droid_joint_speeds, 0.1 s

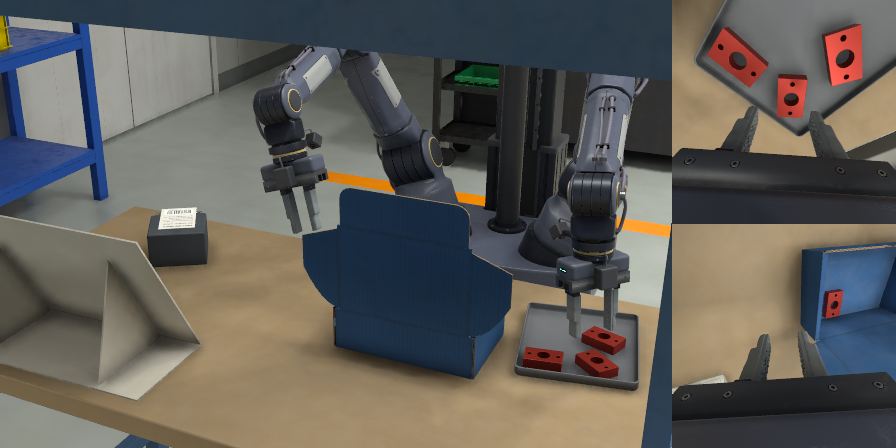R joints -4 25 -5 77 0 70 -3, 540 -211 182, 14 31 -94, -4 95 30, 30. L joints -19 30 -33 89 -11 56 43, 517 311 86, 10 10 -99, -74 67 0, 57. Torso joints 410. Base. Camera 1926 562 860, -82 -42 -39, -45 89 -1

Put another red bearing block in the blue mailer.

[0.00, 0.00, 0.00, 0.00, 0.00, 0.00, 0.00, 0.72, 0.04, 0.01, 0.00, -0.03, 0.01, 0.01, -0.04, 0.49, 0.000, 0.000, 0.000, 0.00]
